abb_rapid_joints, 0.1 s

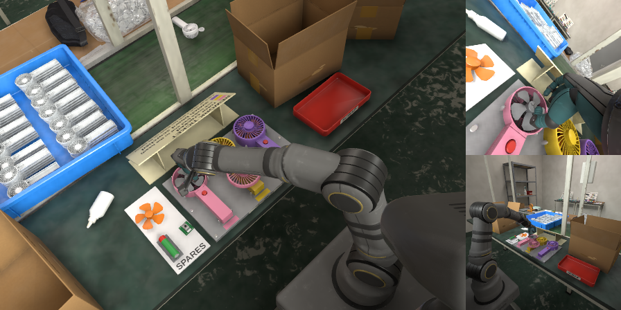R joints -20 12 1 105 -30 27 43, 534 150 64, 7 0 -100, 100 1 7, 16, tips 14 20 91, 14 60 91, 6 36 62. Torso joints 334. Base. Camera -3 350 922, 47 -31 -83, -66 -74 -10
MoveAbsJ [-20.4,12.1,0.5,104.7,-30.4,27.4,43.2], vmax, fine, tool0;
g_MoveTo 15.8;
Set_thumb [14.0,19.6,90.6];
Set_index [14.0,59.5,91.3];
Set_middle [5.6,36.4,62.3];
Set_torso [334.4];
Set_base [0.0,0.0,0.0];

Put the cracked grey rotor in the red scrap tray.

MoveAbsJ [-21.1,13.2,-0.3,105.9,-32.2,25.4,45.4], vmax, fine, tool0;
g_MoveTo 16.0;
Set_thumb [13.9,19.3,90.7];
Set_index [14.0,59.7,91.4];
Set_middle [5.6,36.4,62.4];
Set_base [-0.1,0.0,0.0];
